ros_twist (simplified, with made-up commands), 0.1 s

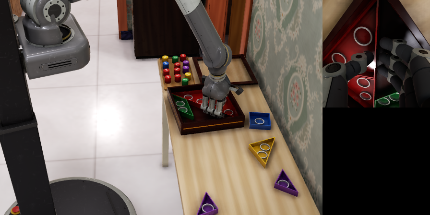R 656 -42 724, 15 11 -98, -82 -54 -19, 8, tips 0 -17 175, 30 15 178, 0 15 178, -30 14 178. Base. Camera -97 -1288 1814, 30 74 -60, 93 -38 0

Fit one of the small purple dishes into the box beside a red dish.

twist: {linear: {x: -0.065, y: -0.109, z: 0.167}, angular: {x: 0.00, y: -0.01, z: 0.67}}
gripper: {position: 0.008}
thumb: {thumb_x: 0.000, thumb_y: 0.000, thumb_z: 0.000}
index: {index_x: 0.000, index_y: 0.000, index_z: 0.000}
middle: {middle_x: 0.000, middle_y: 0.000, middle_z: 0.000}
ring: {ring_x: 0.000, ring_y: 0.000, ring_z: 0.000}
cmd_vel: {linear: {x: 0.000, y: 0.000}, angular: {z: 0.00}}
